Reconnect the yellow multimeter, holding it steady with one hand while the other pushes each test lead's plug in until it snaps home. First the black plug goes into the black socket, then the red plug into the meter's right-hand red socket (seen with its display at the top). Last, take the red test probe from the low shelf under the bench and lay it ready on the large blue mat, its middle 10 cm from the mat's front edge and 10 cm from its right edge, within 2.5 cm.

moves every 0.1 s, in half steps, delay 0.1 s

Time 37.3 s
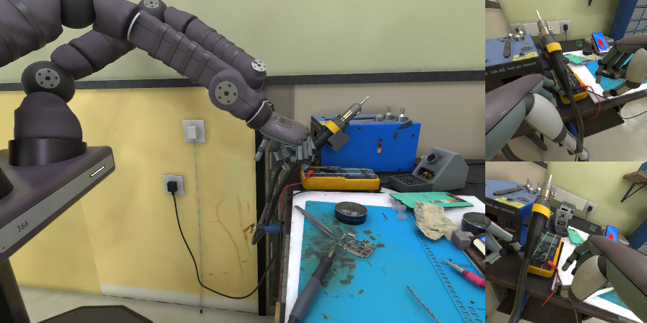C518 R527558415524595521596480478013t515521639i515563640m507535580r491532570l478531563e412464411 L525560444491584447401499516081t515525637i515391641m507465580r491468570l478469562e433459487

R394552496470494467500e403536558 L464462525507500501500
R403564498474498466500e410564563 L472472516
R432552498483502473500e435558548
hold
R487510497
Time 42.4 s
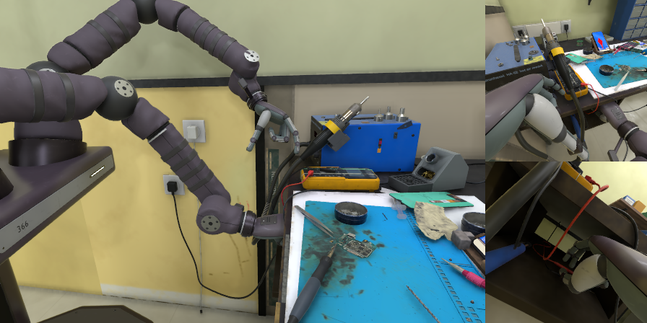C518 R538613405561579499579439489016t519550634i521587641m505575630r491532570l478531563e429514412 L520556448490586449401498515081t515525637i515391641m507465580r491468570l478469562e428453487

R547500458m500502502
R540498463503500505500m500502502
R530498470503500505500m500502502
R522498477
R513498485m500502502
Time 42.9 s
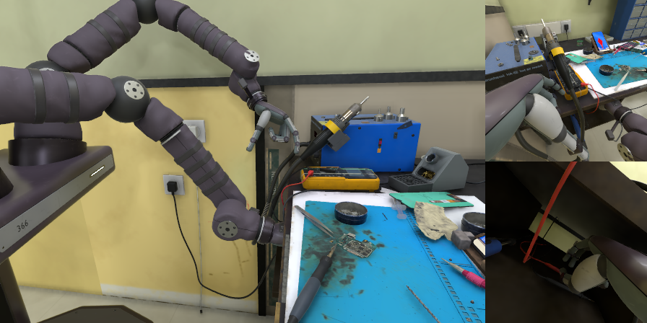C518 R546613399558581501581442487018t519550634i521587641m505578633r491532570l478531563e437513406 L520556448490586449401498515081t515525637i515391641m507465580r491468570l478469562e428453487

hold
Rm500502502
Rm500502502
hold
Rm500502502
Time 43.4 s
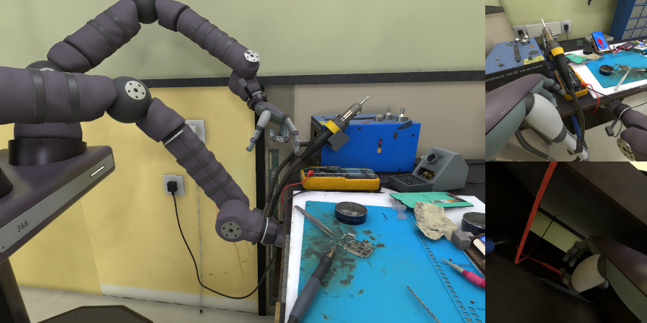C518 R547613398558581501581442487019t519550634i521587641m505581636r491532570l478531563e438514405 L520556448490586449401498515081t515525637i515391641m507465580r491468570l478469562e428453487

Rm500502502
hold
Rm500502502
Rm500502502
R500498497502500501500m500503502
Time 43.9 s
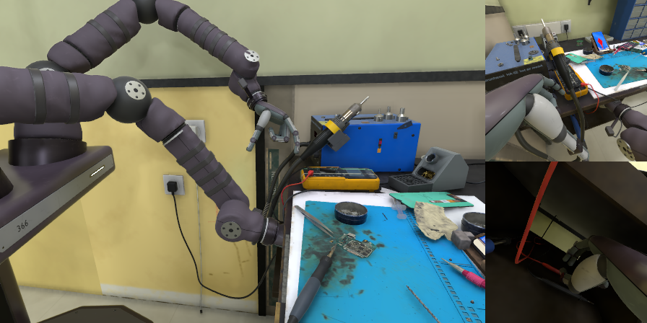C518 R547613398558581501581442487021t519550634i521587641m504584639r491532570l478531563e438514405 L520556448490586449401498515081t515525637i515391641m507465580r491468570l478469562e428453487

R501502498502504504500m500503501
R501508498504508508500
R504512501504510511500
R508514499505510512500
R511512499504506511500
